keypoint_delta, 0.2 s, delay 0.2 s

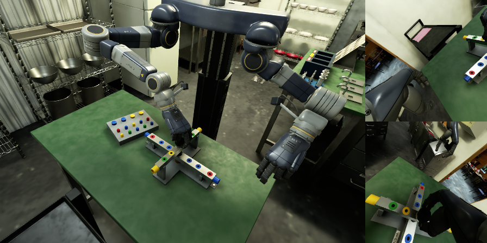R 25 547 539, 0 100 0, 66 0 -75, 31, tips 14 23 124, 24 68 125, 5 69 126, -10 42 57, -21 41 52. L 278 469 348, -1 100 0, 75 1 66, 37, tips 15 -21 125, 23 -72 125, 6 -73 125, -10 -40 66, -21 -39 59. Base. Camera 1527, 4 64 77, 100 -6 0

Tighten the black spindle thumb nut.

R499500499519499496478500506t501520495i498489497m500487495r499500499l500500500 L499500501500500499500500499t500501500i500500500m500500500r500500500l500500500 B500500500
